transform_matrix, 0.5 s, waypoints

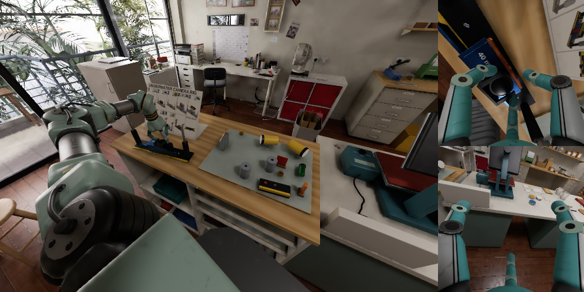R 271 -543 204, 95 10 -29, 2 -97 -25, 142, tips 0 -82 147, 71 41 147, -71 41 147. L 357 717 89, 16 8 -98, 90 39 18, 57, tips 0 33 146, 35 -15 147, -35 -15 147. Base. Head 42 41. Camera 86 57 596, 56 50 -66, 67 -75 0
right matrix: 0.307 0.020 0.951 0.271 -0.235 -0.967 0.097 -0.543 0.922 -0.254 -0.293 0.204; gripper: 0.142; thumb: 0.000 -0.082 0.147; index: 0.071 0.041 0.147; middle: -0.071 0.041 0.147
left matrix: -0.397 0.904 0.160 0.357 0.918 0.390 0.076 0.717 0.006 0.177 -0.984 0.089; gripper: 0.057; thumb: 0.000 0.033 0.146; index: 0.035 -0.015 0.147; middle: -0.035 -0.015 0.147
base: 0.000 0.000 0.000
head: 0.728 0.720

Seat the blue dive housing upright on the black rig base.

right matrix: 0.307 0.021 0.951 0.271 -0.237 -0.967 0.097 -0.543 0.922 -0.255 -0.292 0.204
left matrix: -0.333 0.877 0.347 0.351 0.943 0.311 0.121 0.713 -0.002 0.368 -0.930 0.122; gripper: 0.045; thumb: 0.000 0.034 0.146; index: 0.023 -0.018 0.146; middle: -0.023 -0.019 0.146
